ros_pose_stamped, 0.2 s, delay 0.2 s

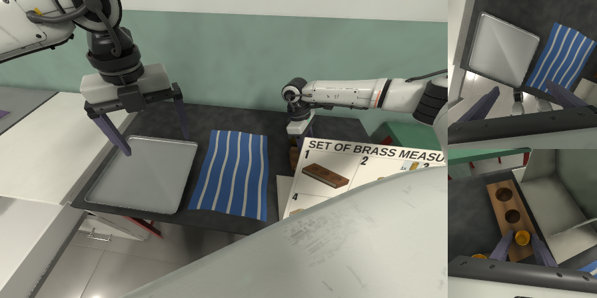R 357 -467 57, -45 -26 -85, -51 86 0, 51. L 440 23 260, 0 0 -100, 0 -100 0, 128. Base. Camera 140 -28 557, 57 -23 -79, -38 -93 0
right_pose: {position: {x: 0.3566, y: -0.4670, z: 0.0566}, orientation: {x: 0.252, y: -0.929, z: 0.071, w: 0.260}}
right_gripper: {position: 0.0510}
left_pose: {position: {x: 0.4400, y: 0.0234, z: 0.2596}, orientation: {x: 1.000, y: 0.000, z: 0.000, w: 0.000}}
left_gripper: {position: 0.1280}
base: {forward: 0.0000, left: 0.0000, turn_left: 0.000}

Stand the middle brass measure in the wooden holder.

right_pose: {position: {x: 0.3592, y: -0.4682, z: 0.0780}, orientation: {x: 0.257, y: -0.927, z: 0.069, w: 0.263}}
right_gripper: {position: 0.0620}
left_pose: {position: {x: 0.4399, y: 0.0234, z: 0.2596}, orientation: {x: 1.000, y: 0.000, z: 0.000, w: 0.000}}
base: {forward: 0.0001, left: 0.0000, turn_left: 0.000}
